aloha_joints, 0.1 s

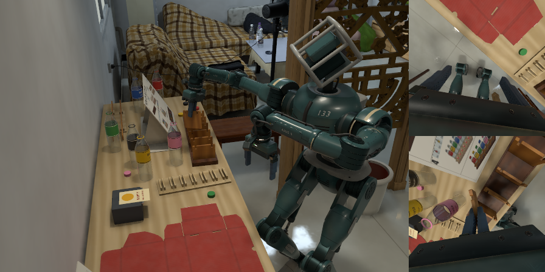R joints 110 102 -86 112 -90 104 86, 319 -517 199, 19 -5 -98, -96 -22 -17, 5. L joints 105 20 -86 97 105 -97 79, 413 25 206, 0 0 -100, 0 -100 0, 110. Torso joints 298. Base. Camera 1241 824 971, -52 -71 -48, -79 61 -4
[1.831, 0.340, -1.497, 1.696, 1.837, -1.696, 1.383, 1.00, 1.922, 1.779, -1.493, 1.947, -1.567, 1.812, 1.505, 0.05, 0.298, 0.000, 0.000, 0.000]

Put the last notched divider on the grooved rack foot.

[1.832, 0.340, -1.497, 1.697, 1.837, -1.696, 1.384, 1.00, 1.893, 1.860, -1.476, 1.838, -1.605, 1.770, 1.167, 0.00, 0.298, 0.000, 0.000, 0.000]
